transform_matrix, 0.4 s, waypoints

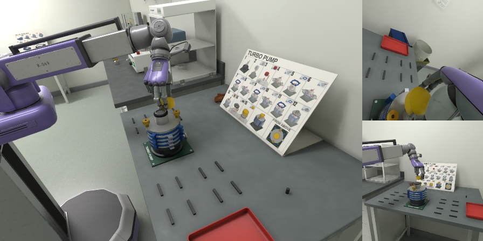R 493 -421 213, 0 0 -100, -71 -70 0, 49, tips 16 15 122, 24 78 123, 5 79 123, -8 28 65, -17 31 56. Base. Camera 234 -969 516, 41 73 -54, 83 -55 -11
matrix: 0.699 -0.715 0.005 0.493 -0.715 -0.699 0.001 -0.421 0.003 -0.004 -1.000 0.213; gripper: 0.049; thumb: 0.016 0.015 0.122; index: 0.024 0.078 0.123; middle: 0.005 0.079 0.123; ring: -0.008 0.028 0.065; little: -0.017 0.031 0.056
base: 0.000 0.000 0.000

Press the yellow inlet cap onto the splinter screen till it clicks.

matrix: 0.752 -0.659 0.005 0.477 -0.659 -0.752 0.002 -0.401 0.002 -0.005 -1.000 0.197; gripper: 0.035; thumb: 0.020 0.059 0.104; index: 0.022 0.055 0.119; middle: 0.005 0.053 0.114; ring: -0.008 0.029 0.063; little: -0.016 0.031 0.057
